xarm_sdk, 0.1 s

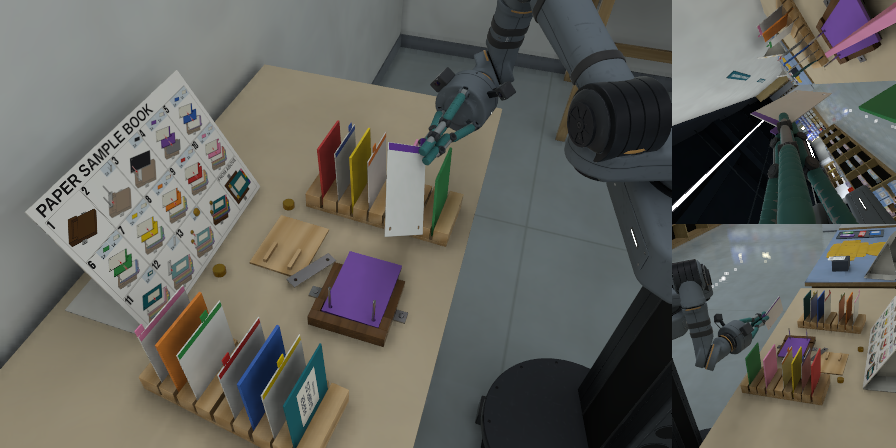R 466 -44 242, 44 90 -6, 5 -8 -100, 6. Base. Camera 514 709 832, 9 -69 -72, -99 -13 0
arm.set_servo_cartesian([465.6, -44.0, 242.4, -93.2, -4.5, -25.7])
arm.set_gripper_position(37)
base.move(0.0, 0.0, 0.0)

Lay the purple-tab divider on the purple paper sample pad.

arm.set_servo_cartesian([458.4, -26.0, 237.8, -90.3, 5.7, -32.1])
arm.set_gripper_position(0)
